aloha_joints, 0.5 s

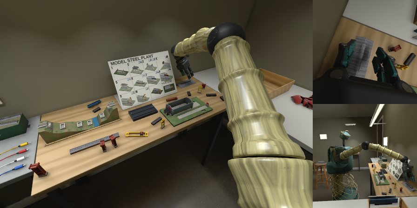R joints 118 25 9 53 123 60 88, 973 -635 88, 9 -53 -85, -98 -18 0, 57. Torso joints 531. Base. Head -22 38. Camera 131 -34 572, 73 -30 -61, -38 -93 0
[2.063, 0.428, 0.158, 0.924, 2.142, 1.046, 1.537, 0.51, 0.531, 0.000, 0.000, 0.000, -0.385, 0.657]

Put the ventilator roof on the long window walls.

[2.049, 0.424, 0.151, 0.928, 2.128, 1.026, 1.555, 0.51, 0.531, 0.000, 0.000, 0.000, -0.384, 0.657]
